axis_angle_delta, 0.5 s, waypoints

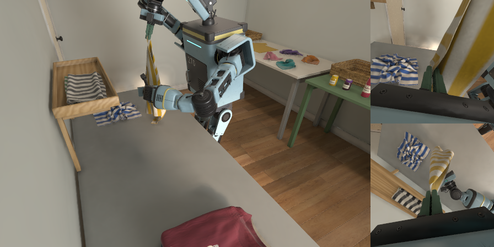R 358 -31 1342, 31 -1 -95, -76 59 -25, 2. L 395 -35 1051, -17 -94 -30, -99 17 0, 6. Base. Camera 715 1145 1611, -36 -75 -56, -90 44 0

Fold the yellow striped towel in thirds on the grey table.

right position: 0.0 0.0 0.0; rotation: -0.42 0.01 0.91 0.1; gripper: 0.0
left position: -0.1 0.0 0.0; gripper: 0.1
base: 0.0 0.0 0.0
